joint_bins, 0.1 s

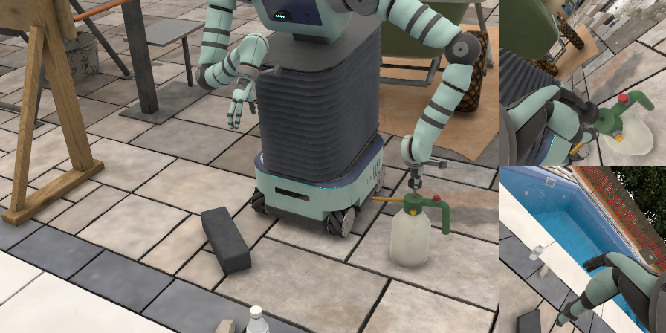R joints 53 13 -45 123 48 -144 112, 483 0 589, 0 0 -100, 100 0 0, 81, tips 13 -10 103, 18 89 104, 3 90 105. L joints 21 73 -58 90 -112 68 13, 198 428 324, -1 0 -100, 95 32 -1, 37, tips 12 -15 104, 18 -64 105, 3 -64 105. Torso joints 20. Camera 1675 828 1301, -70 -49 -52, -53 85 -8

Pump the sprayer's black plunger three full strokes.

128 128 128 128 128 128 128 255 128 128 128 128 128 128 128 128 128 130 121 127 118 128 128 124 117 128 128 128 128 128 128 128 128 128 128
